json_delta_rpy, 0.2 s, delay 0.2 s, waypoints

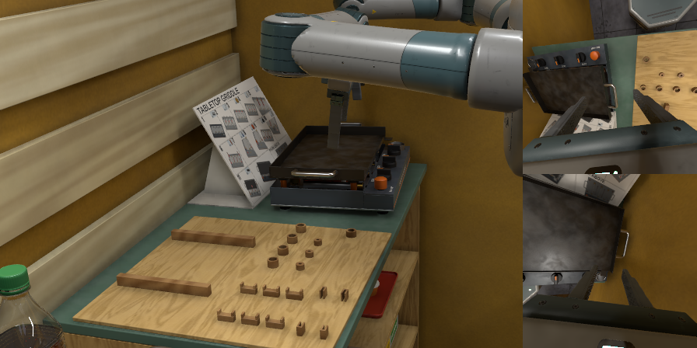R 493 -666 1109, -3 -39 -92, 0 -92 39, 58. L 487 -275 1095, 16 -29 -94, 1 96 -30, 109. Base. Camera 202 1339 1528, 27 -91 -31, -96 -26 -6

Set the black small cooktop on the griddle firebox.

{"right": {"position": {"x": -15.0, "y": 13.4, "z": 16.3}, "rotation": {"roll": 0.2, "pitch": 0.8, "yaw": -0.2}, "grip": 1.00}, "left": {"position": {"x": -16.6, "y": 1.3, "z": 17.4}, "rotation": {"roll": 0.2, "pitch": 0.5, "yaw": -0.1}, "grip": 1.00}, "base": {"forward": 0.1, "left": 0.1, "turn_left": 0.0}}
